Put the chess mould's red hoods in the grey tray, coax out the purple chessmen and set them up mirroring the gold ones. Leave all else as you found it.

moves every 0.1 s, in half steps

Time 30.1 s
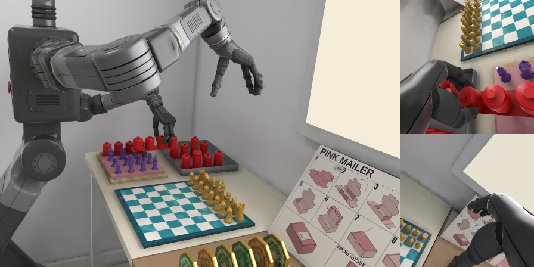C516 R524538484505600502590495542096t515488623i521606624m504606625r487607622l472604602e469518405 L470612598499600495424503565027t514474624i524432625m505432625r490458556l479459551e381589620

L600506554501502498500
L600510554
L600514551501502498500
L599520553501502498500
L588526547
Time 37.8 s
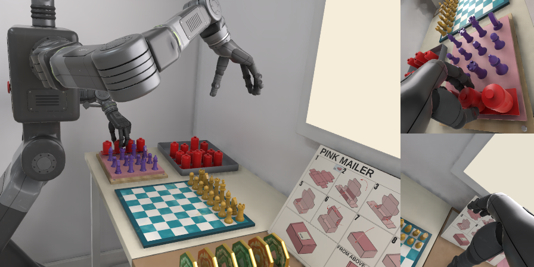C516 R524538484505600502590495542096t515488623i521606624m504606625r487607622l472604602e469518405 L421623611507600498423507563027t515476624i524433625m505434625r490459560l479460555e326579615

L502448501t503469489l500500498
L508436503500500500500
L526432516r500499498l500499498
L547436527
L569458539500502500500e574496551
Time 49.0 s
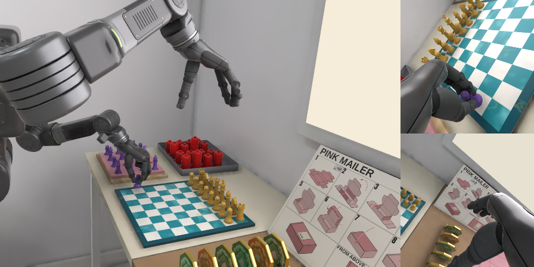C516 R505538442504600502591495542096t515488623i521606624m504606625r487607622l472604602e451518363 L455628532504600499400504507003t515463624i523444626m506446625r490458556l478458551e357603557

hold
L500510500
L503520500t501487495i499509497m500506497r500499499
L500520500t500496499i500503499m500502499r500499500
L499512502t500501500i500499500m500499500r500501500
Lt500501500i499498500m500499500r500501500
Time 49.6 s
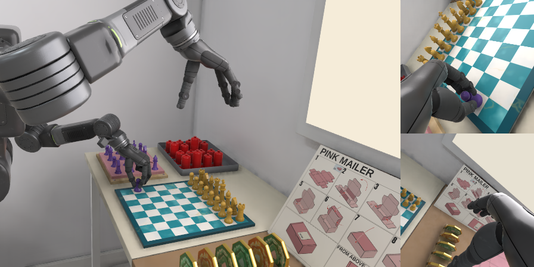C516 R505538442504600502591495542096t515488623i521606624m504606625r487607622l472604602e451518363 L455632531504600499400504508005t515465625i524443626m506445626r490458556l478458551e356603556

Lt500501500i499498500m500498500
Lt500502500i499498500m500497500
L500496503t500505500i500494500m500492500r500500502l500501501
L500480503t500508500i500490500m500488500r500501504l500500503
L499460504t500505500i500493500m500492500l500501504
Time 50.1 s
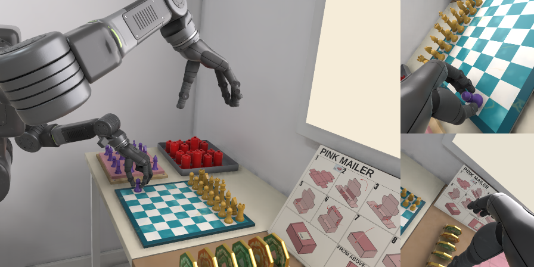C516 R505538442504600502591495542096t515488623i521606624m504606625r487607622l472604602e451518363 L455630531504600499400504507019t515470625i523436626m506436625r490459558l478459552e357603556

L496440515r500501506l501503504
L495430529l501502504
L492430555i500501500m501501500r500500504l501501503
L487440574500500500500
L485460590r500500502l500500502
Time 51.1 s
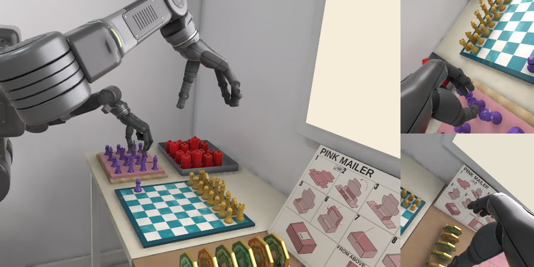C516 R505538442504600502591495542096t515488623i521606624m504606625r487607622l472604602e450518363 L449613568505600499400505508024t515473625i523434626m507434625r490460566l478461560e349591577

L483524589
L486528576
L490530554
L495530532
L497520513
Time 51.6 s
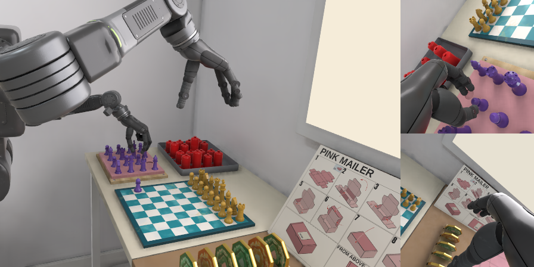C516 R505538442504600502591495542096t515488623i521606624m504606625r487607622l472604602e450518363 L446620585505600499400505508024t515473625i523434626m507434625r490460566l478461560e344587581

hold
hold
hold
L499498502
L499502502
L500524500
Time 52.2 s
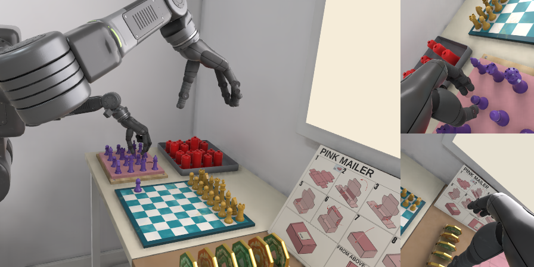C516 R505538442504600502591495542096t515488623i521606624m504606625r487607622l472604602e451518363 L446622586505600499400505507024t515473625i523434626m507434625r490460566l478461560e344587581

L501546498t500497500i500504500m500503500
L501542498t500494500i500506500m500506500
L500524500i500507500
L500510500t500495500i500507500m500506500
Lt500495500i500507500m500506500
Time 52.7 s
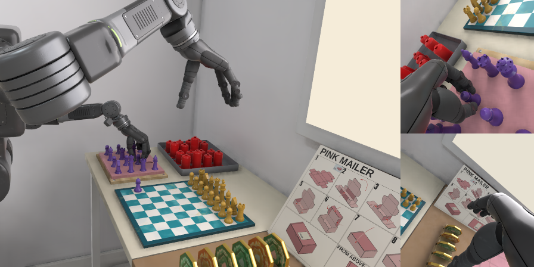C516 R505538442504600502591495542096t515488623i521606624m504606625r487607622l472604602e451518363 L446630585505600499400505507011t515467625i523441626m507440626r490460566l478461560e344589579

Lt500495500i500507500m500506500
Lt500497499i500503499m499502499
L499496502t501490496i499505497m499505497r500500498l500500499
L499492502t502483493i498508496m499508495r500500497l501500497
L499484502t502481493i498509496m500509495
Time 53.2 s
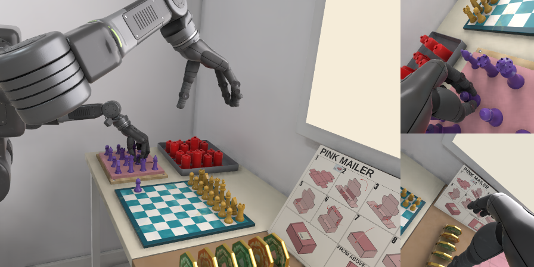C516 R505538442504600502591495542096t515488623i521606624m504606625r487607622l472604602e451518363 L446629585505600499400505507005t515464624i524445625m506443625r490460564l479461558e344589579

L497478500r500500497l501499497
L500468497r500500497
L502458491r500500497l500500498e506498502
L504446475r500500497l500500498
L509440456
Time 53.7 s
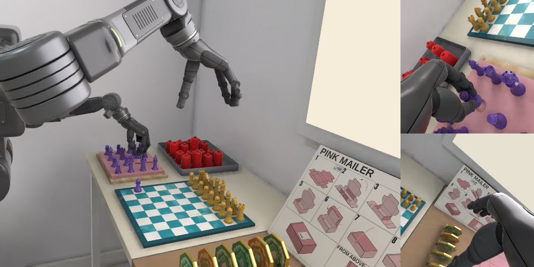C516 R505538442504600502591495542096t515488623i521606624m504606625r487607622l472604602e451518363 L446620583505600500400505507004t515463624i524446625m507443625r491460560l479460554e345588580

L515444433r500499497l500499498
L517458414
L519472402
L521482399r499499499l500499499
L521490399
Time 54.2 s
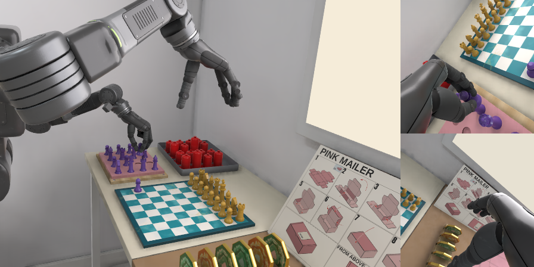C516 R505538442504600502591495542096t515488623i521606624m504606625r487607622l472604602e450518363 L452610561505600500400505507004t515463624i524446625m507443625r490459557l479459552e354592575

L520498398
L520506398r500499499l500500499
L520514401
L519526405
L517538411
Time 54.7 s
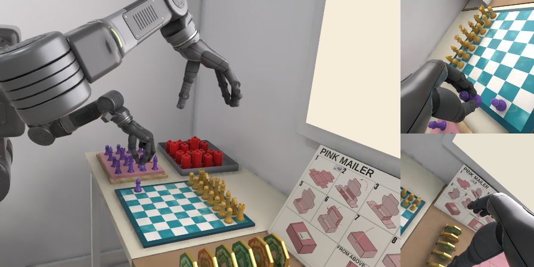C516 R505538442504600502591495542096t515488623i521606624m504606625r487607622l472604602e451518363 L457613534505600500400505507004t515463624i524446625m507443625r490458556l478458551e365599562

L512552430
L509560451
L504554475
L500544490
L498524499
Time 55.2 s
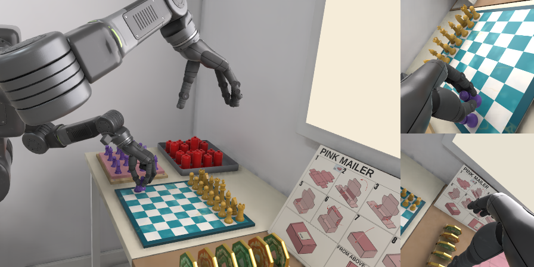C516 R505538442504600502591495542096t515488623i521606624m504606625r487607622l472604602e451518363 L460627522504600500400504507004t515463624i524446625m507443625r490458556l478458551e364603553

L499508502
hold
hold
L497508500
L496518499t501487496i498507498m499507497
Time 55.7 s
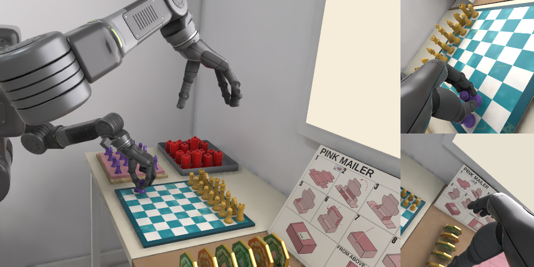C516 R505538442504600502591495542096t515488623i521606624m504606625r487607622l472604602e451518363 L460629522505600499400505507004t515463624i524446625m507443625r490458556l478458551e363603553

L496518499t500496499i499502499m500503499
L497512500t500501500i500499500m500499500
Lt500501500
Lt500501500i500498500m500498500
Lt500502500i500498500m500497500
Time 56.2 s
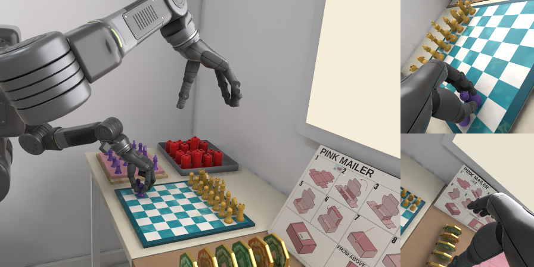C516 R505538442504600502591495542096t515488623i521606624m504606625r487607622l472604602e451518363 L459632522505600500400505507008t515466624i524444626m507441626r490458556l478458551e362604552

L499496502t500506500i500493500m500494500r500501501l500501501
L498478503t500508500i500490500m500492500r500503503
L497456508t500505500m500495500r500502506l501502505
L493436522i500496500l501501504
L484426539
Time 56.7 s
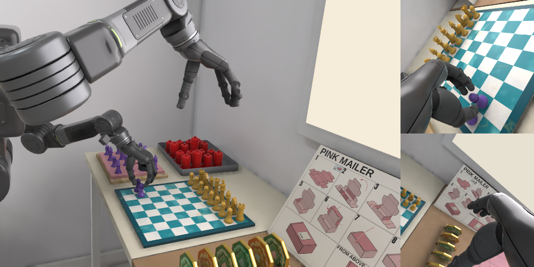C516 R505538442504600502591495542096t515488623i521606624m504606625r487607622l472604602e451518363 L459624524505600500400505507024t515473624i524433626m507433626r490460561l479461555e363603554

L473432566500500500500r500500502l500500502
L464444587r500500502
L457464602r500500502l500500502
L455482605r500500502
L455496608r500500502l500500502
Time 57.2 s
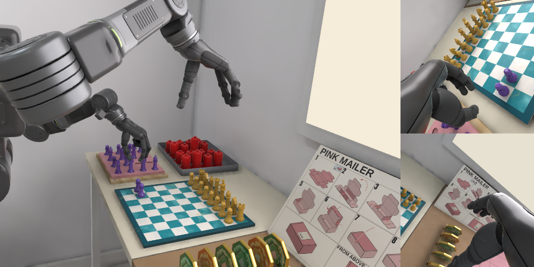C516 R505538442504600502591495542096t515488623i521606624m504606625r487607622l472604602e451518363 L449612546505600500400505507025t515473624i524433626m507433626r490460564l478461558e354596570

L457502609e430466549
L457506609l501500501
L457510606
L461518594
L468530579
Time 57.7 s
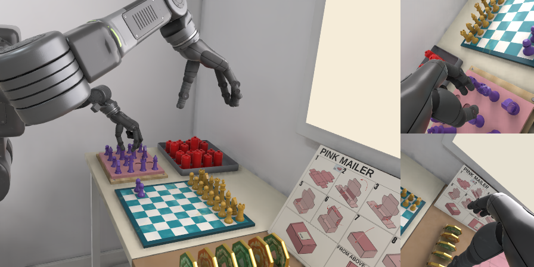C516 R505538442504600502591495542096t515488623i521606624m504606625r487607622l472604602e450518363 L438614573505600499400505507025t515473624i524433626m507433626r490460566l479461559e337586581

L479538552
L489538527
L495524509
hold
L500500500
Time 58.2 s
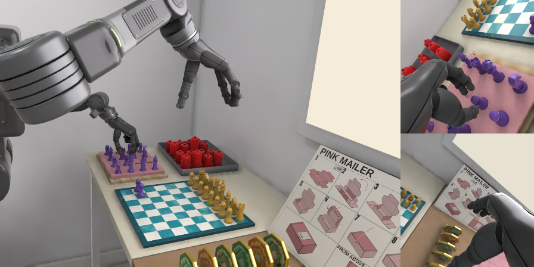C516 R505538442504600502591495542096t515488623i521606624m504606625r487607622l472604602e450518363 L435621580505600500400505507025t515473624i524433626m507433626r490460566l479461559e332584581

hold
L500504500
L502524501
L502546501t500497500i500503500m499503500
L500542500t500495500i500506500m499506500
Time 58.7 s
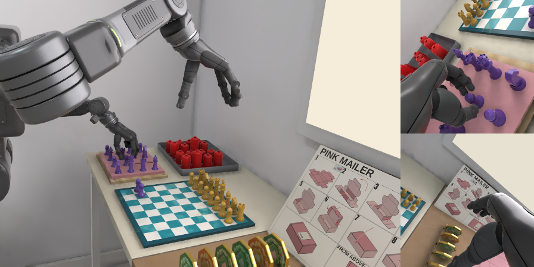C516 R505538442504600502591495542096t515488623i521606624m504606625r487607622l472604602e450518363 L435628580505600499400505507021t515471624i524435626m506435626r490460566l479461559e332586580

L500524500
L500508500t500496500i499506500m500506500
Lt500496500i499506500m500506500
L500500500t500496500i500506500m500506500
Lt500496500i500506499m500501499
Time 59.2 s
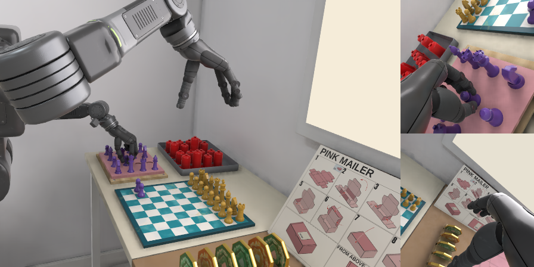C516 R505538442504600502591495542096t515488623i521606624m504606625r487607622l472604602e450518363 L435630580505600500400505507007t515466625i524444626m506443626r490460566l479461559e332587579

L499496502t500499500i500502499m500502499
L499492502t500493497i499504498m500505497r500500499
L499486502t501487496i498506498m500508497r500500497l500500497
L500478500t501487495i498507497m500508496
L501466498t501488496i499506498m500507497r500500497
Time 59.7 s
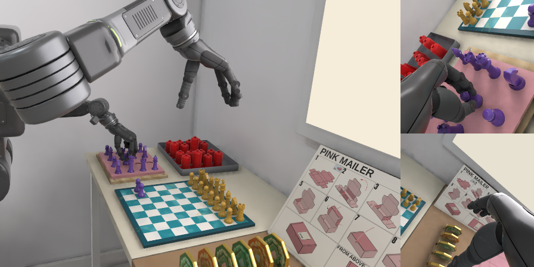C516 R505538442504600502591495542096t515488623i521606624m504606625r487607622l472604602e450518363 L435627580505600500400505507004t515464624i524445625m506444625r490460563l479460557e332586579

L502454497r500500497l501499498
L507438485l501499498e514496508
L512430469r500500497l500499498
L522430446
L530440427r500499497l500500498
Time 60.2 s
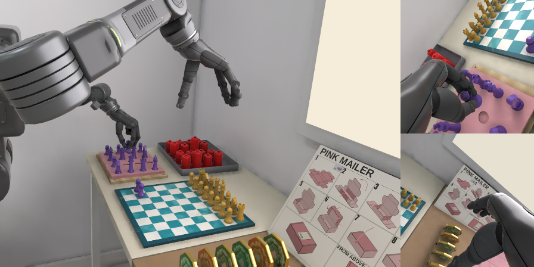C516 R505538442504600502591495542096t515488623i521606624m504606625r487607622l472604602e450518363 L439610572505600500400505507004t516464624i524445625m507444626r490460559l479459554e337586582

L537456415
L541474407t501487495m499508496l500499498
L540488404t501489496m499507497r500499499
L542496403
L540504402r499499499l500500499
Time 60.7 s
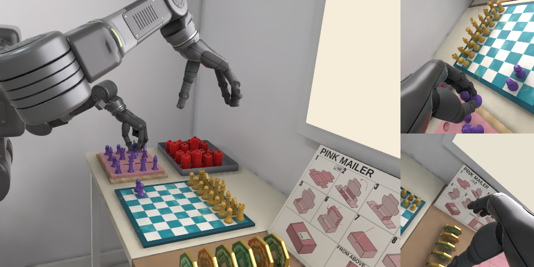C516 R505538442504600502591495542096t515488623i521606624m504606625r487607622l472604602e451518363 L450606547505600500400505507004t516464624i524445625m506444625r490458557l478458551e356593574

L540510404r499499499
L540518404
L538526407r500499499
L535538411
L534548419t501488496i498506498r500499500
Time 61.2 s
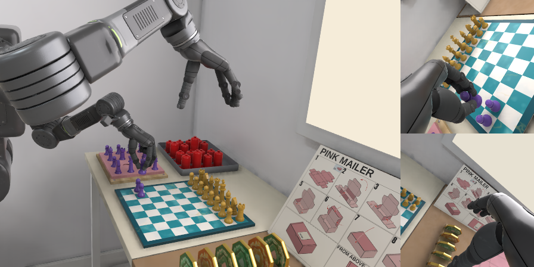C516 R506538442504600502591495542096t515488623i521606624m504606625r487607622l472604602e451518363 L461613522505600500400505507004t516464624i524445625m506444625r490457556l478458551e370599558

L525560436t502486495i498507497m500508496
L516564457t502484494i498508497m500509496
L507560478t502483494
L502546491
L498524499t501486495i498507497m499508496
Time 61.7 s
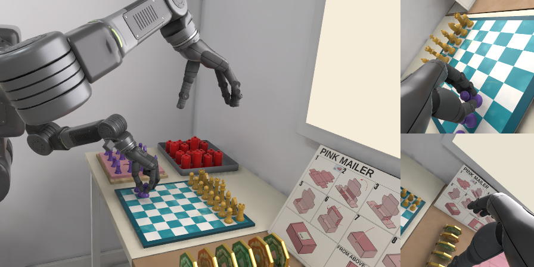C516 R505538442504600502591495542096t515488623i521606624m504606625r487607622l472604602e451518363 L464628513505600500400505507004t516463624i524445625m507444626r490457556l478458551e370603550

L499508502t501489497i498505498m499507497
hold
hold
Lt501488496
hold
L499504502
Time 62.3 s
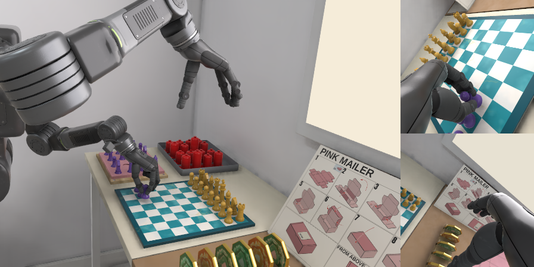C516 R505538442504600502591495542096t515488623i521606624m504606625r487607622l472604602e451518363 L464628513505600500400505507004t516464624i524445625m506444626r490457556l478458551e370603550

L497514500
L498518499t500494498i499503499m500504498
L498514499t500501500i500501500m500501500
L500506500i500499500m500499500
L499502502t500501500i500498500m500498500
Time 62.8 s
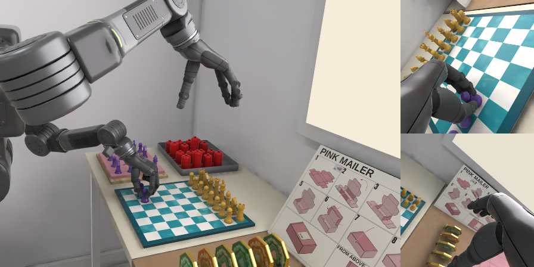C516 R505538442504600502591495542096t515488623i521606624m504606625r487607622l472604602e451518363 L464631513505600500400505507007t516466624i524444626m506444626r490457556l478458551e369603549

Lt500501500i500497500m500497500
Lt500502500i500497500m500497500
L498488503t500508500i500490500m500490500r500502503l500501503
L496470505i500492500m500492500r500503504
L492448514t499504500r500502506l501502506
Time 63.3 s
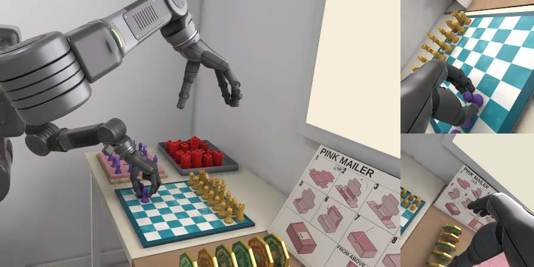C516 R505538442504600502591495542096t515488623i521606624m504606625r487607622l472604602e451518363 L464629513505600500400505507023t516472624i524435625m506434626r490459559l478459553e369603550

L484432526r500500504
L471430546m500500499r500500503l500500503
L458440566r500500502l500500502
L448458581r500500502
L443474590r500500502
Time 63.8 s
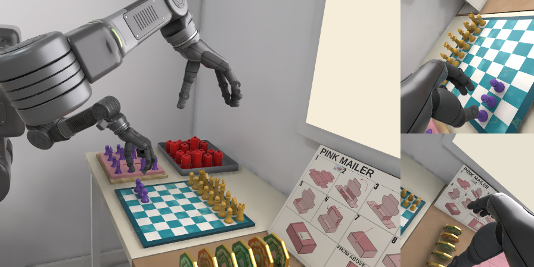C516 R505538442504600502591495542096t515488623i521606624m504606625r487607622l472604602e451518363 L455614527505600500400505507024t515473624i524434625m506433625r490460564l478461558e364600560

L441488594r500500502l501500501
L441496594
L441504594
L441508594
L441510594
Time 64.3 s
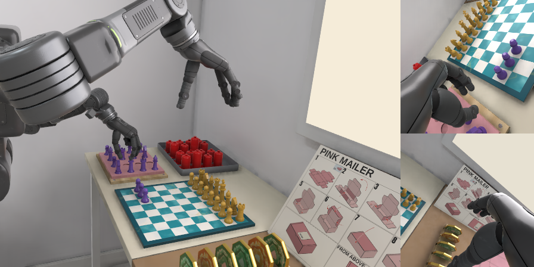C516 R505538442504600502591495542096t515488623i521606624m504606625r487607622l472604602e450518363 L440613551505600500400505507024t515473624i524434625m506433625r490460566l479461559e342591576

L442514592
L445518589
L452520579
L463524563
L474528543e466480504
